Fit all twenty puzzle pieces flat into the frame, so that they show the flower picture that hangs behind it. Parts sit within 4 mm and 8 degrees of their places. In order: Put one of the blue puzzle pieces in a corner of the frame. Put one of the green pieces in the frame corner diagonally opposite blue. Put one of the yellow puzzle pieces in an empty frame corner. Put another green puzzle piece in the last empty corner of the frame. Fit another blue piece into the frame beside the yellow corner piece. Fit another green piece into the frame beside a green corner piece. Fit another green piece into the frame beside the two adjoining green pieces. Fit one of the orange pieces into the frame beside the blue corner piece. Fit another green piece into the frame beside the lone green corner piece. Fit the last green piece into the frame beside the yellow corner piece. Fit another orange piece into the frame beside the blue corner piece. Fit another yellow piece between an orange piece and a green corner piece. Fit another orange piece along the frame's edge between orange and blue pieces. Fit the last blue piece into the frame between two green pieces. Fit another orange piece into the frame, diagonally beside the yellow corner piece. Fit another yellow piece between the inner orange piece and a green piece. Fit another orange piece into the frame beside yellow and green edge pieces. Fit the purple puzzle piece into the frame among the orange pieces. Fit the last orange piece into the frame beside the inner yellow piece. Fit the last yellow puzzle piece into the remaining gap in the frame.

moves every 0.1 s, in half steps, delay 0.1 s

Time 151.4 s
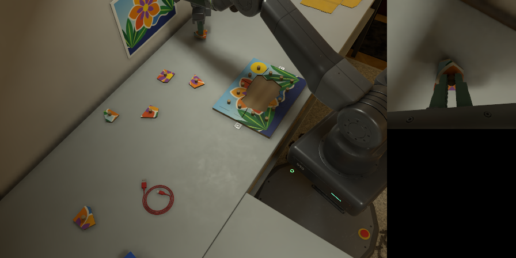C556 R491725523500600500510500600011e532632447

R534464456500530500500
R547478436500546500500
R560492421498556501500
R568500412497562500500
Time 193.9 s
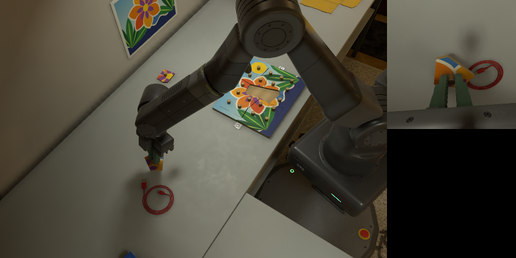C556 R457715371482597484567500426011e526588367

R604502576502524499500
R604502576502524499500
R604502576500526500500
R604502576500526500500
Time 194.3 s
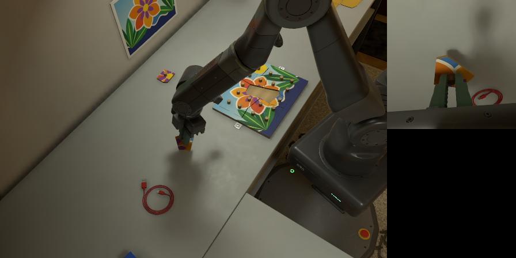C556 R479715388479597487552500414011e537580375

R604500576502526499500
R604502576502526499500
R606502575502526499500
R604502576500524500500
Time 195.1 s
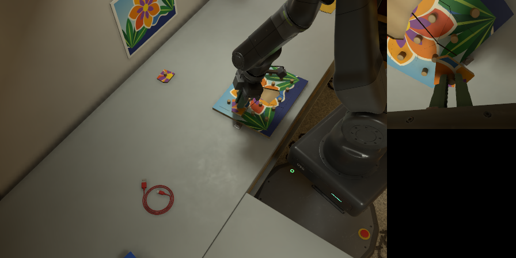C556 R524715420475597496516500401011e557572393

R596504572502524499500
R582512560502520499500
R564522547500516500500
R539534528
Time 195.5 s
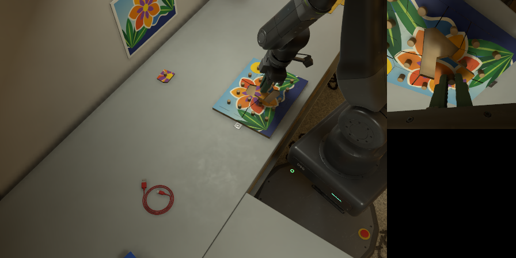C556 R544715435475597500498500400011e567572403

R518540514502504499500
R506536505
R502528499
R500516497500500500500
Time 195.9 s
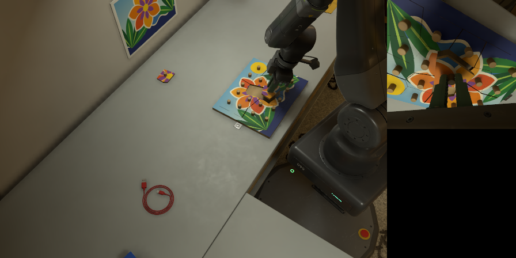C556 R550723439475597502494500400011e565576413

hold
hold
hold
hold
R499502498
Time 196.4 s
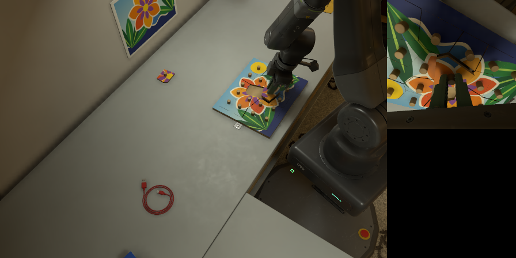C556 R550724439476597502494500400011e564578415

R498504497
R498504497
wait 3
R500504497
R500506497
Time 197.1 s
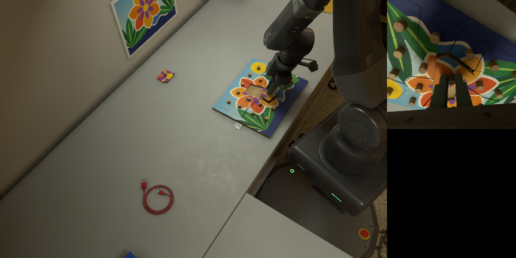C556 R549725439476597502494500400011e564578415

R500510497
R500512497
R502512499
R503512498
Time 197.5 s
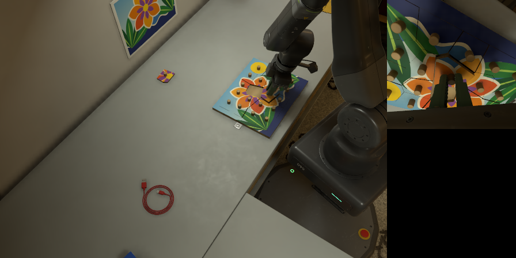C556 R549726439476597502494500400011e563579416

R503510498
R502508496
R500506497
hold
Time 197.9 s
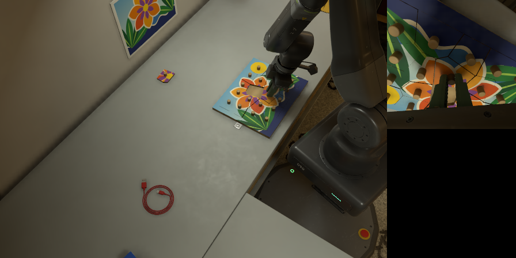C556 R549728439475597502494500400011e562580418

hold
R502504499500500500513
hold
hold
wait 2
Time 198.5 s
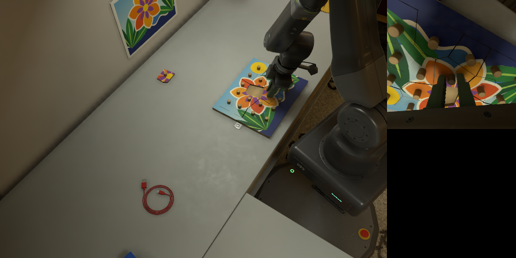C556 R550728439475597502494500400024e562580418

hold
R500498497
R500488497
R499476498500498500500
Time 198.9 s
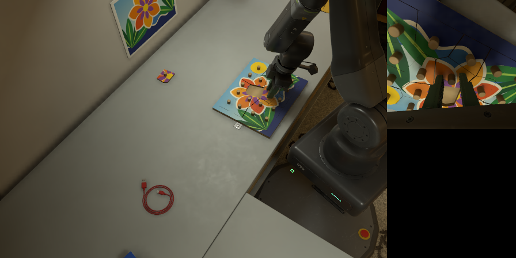C556 R550727439476597502494500400024e562580418

R494466499500496500500
R480468503500490497500
R459474509500482497500
R433484519500470497500
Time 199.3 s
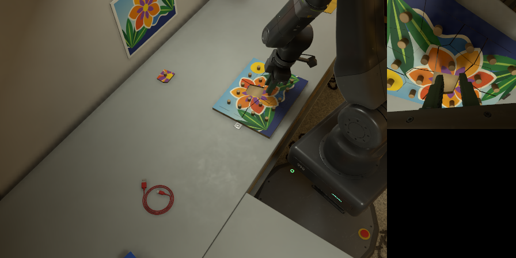C556 R547720439477597500499500400024e565576411

R413494525501458494500
R398502528501452492500
R389502530504450492500
R388502531505448494500
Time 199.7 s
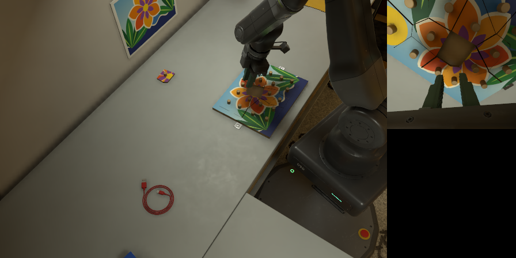C556 R527719445482598494530500405024e556578410

R387500534505446494500
R389502536505446494500
R389502536505446494500
R387502534506448495500
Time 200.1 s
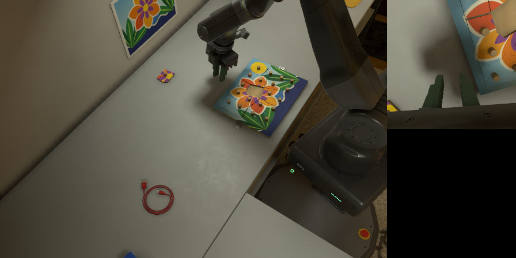C556 R503719453491599492565500424024e543586412

R386500535508448497500
R389500536508446497500
R389502536508446497500
R393502535509450498500
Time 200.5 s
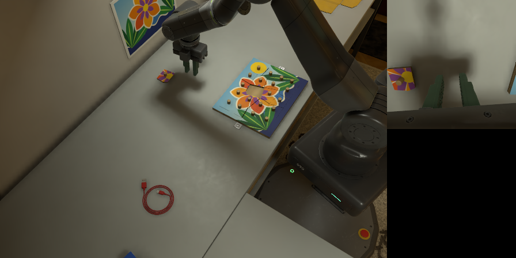C556 R478719461498600494589500455024e529598413

R400504532507454499500
R420508527507462499500
R442516520506472501500
R466516511503484500500
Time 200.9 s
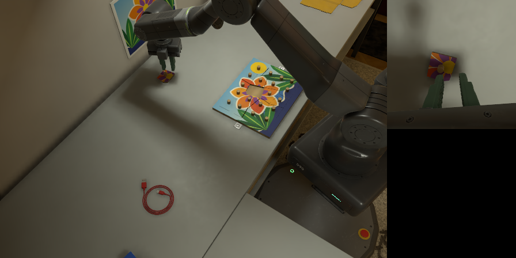C556 R459720468500600499599499485024e518612415

R485516507501494502500
R496512501501498502500
hold
hold
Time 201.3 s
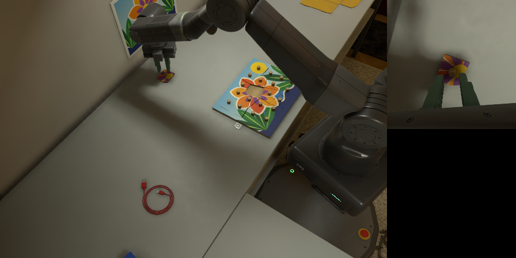C556 R455723469500600500600500491024e515617416

hold
hold
R503500500
R504500499
R504500499
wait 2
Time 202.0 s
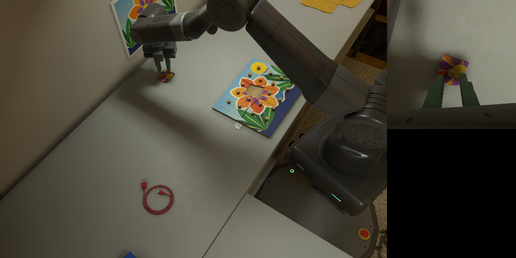C556 R456723469500600500600500491024e515617416

R501510502
R501520502
R502528499
R502528499
R502522499
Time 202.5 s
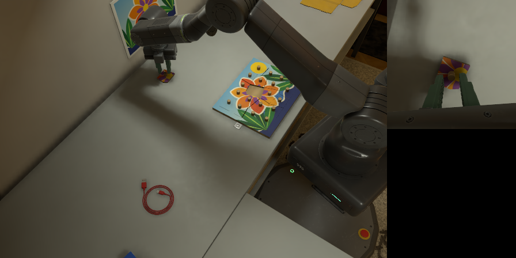C556 R456726469500600500600500491024e514619417

R502514499
R502508499
hold
hold
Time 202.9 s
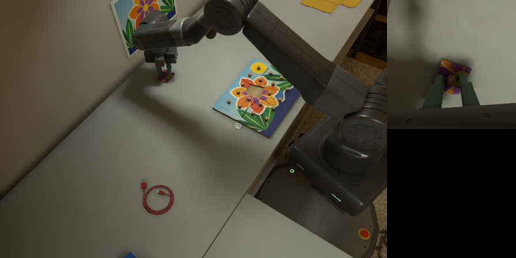C556 R456730469500600500600500491024e513621417

R502500499500500500476
hold
hold
hold
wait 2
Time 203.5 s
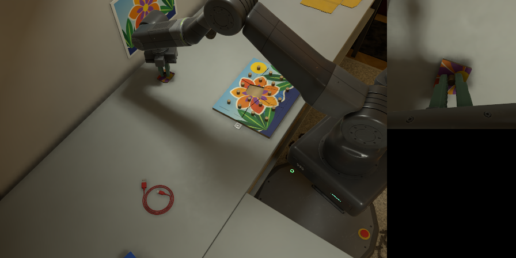C556 R456730469500600500600500491011e513621417

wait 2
R502490499
R503476500
R509462498500504500500
R518454494500508500500
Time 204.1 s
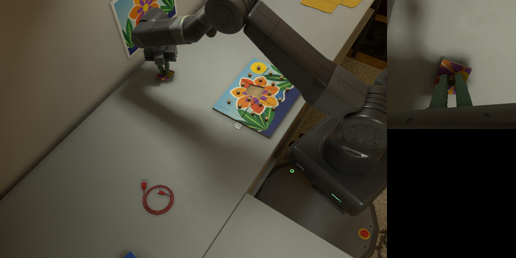C556 R456726469500600500600500490011e514619417

R540454487500518500500
R565464480500530500500
R592480472500544500500
R610492466500554500500
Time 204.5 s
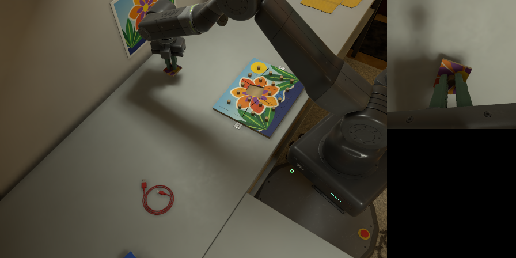C556 R466718466500600500596500473011e520608414

R620498463499558498500
R623500463499560498500
R623502463499560498500
R625502462500560500500
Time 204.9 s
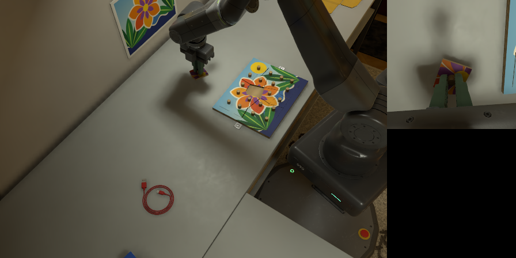C556 R491717458500600500576500435011e532594411

R625502462500560500500
R622502461499560498500
R620502463499558498500
R616502463500556500500
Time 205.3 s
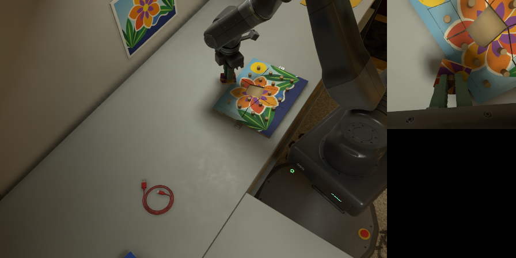C556 R518717450500600500540500409011e545584408

R598506470500548500500
R576512477500536497500
R546524484500522497500
R523532490500512500500
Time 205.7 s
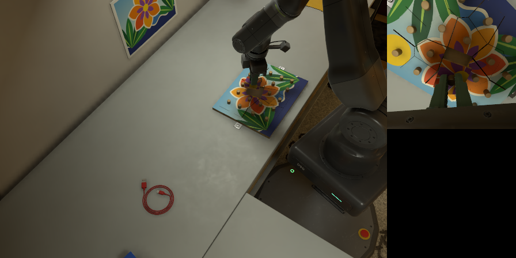C556 R537719445500600500509500400011e554578407

R508530497
R502522499
R500512497
hold
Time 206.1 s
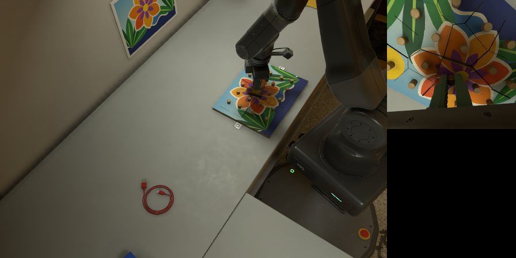C556 R538724444500600500506500400011e551581410

hold
R500502500
hold
R500506500
R500510497
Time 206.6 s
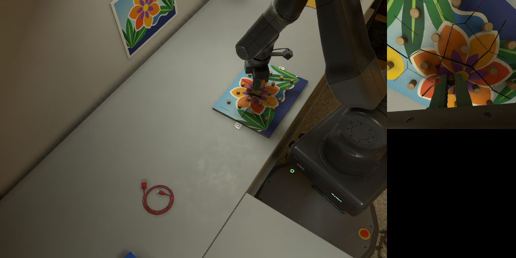C556 R538725444500600500506500400011e551581411

R500512497
R500514497
R500512500
R500510500
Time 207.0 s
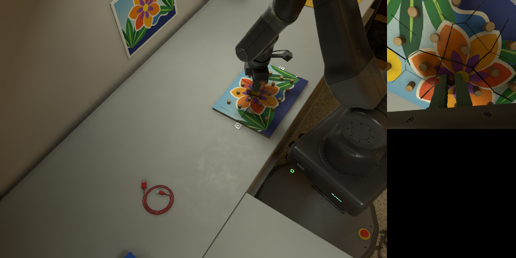C556 R538727444500600500506500400011e549583412

R500508497
R500506497
hold
hold
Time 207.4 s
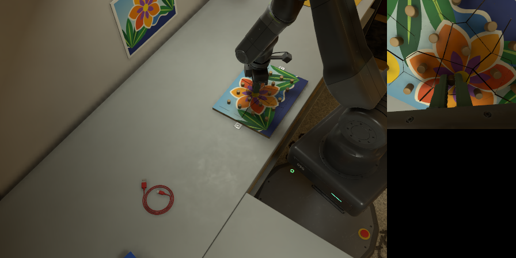C556 R538728444500600500506500400011e548584413

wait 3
R500504497
hold
hold
R502502499
hold
hold
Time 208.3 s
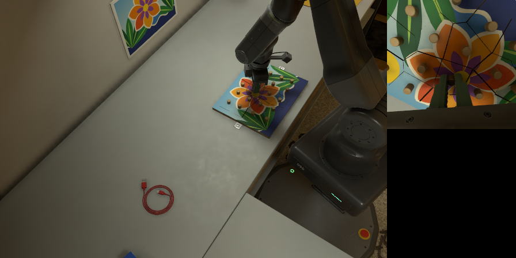C556 R538728444500600500506500400011e548584413

hold
R499502498500500500513
hold
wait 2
R502500499
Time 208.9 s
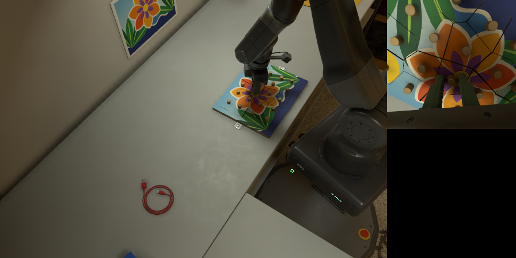C556 R538728444500600500506500400024e548584413

R500496497
R500488497
R500470497
R500448497502500499540
R494430495502500499540
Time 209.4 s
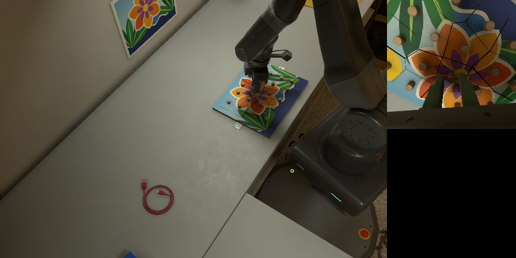C556 R538725444500600500506500400024e551582411

R485422494500500500540
R474418492500500500540
R464416490500500500540
R456416486500500500540
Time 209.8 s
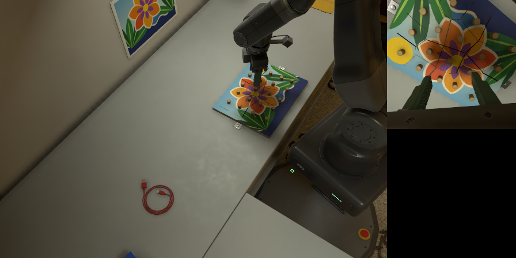C556 R535708443500600500506500400070e561573400

R452416484
R452418484
R456422486
R465432487
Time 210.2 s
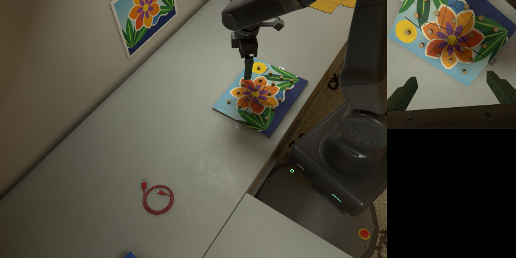C556 R525690440500600500506500400110e568568389

R474448490
R486470495
R495488496
hold
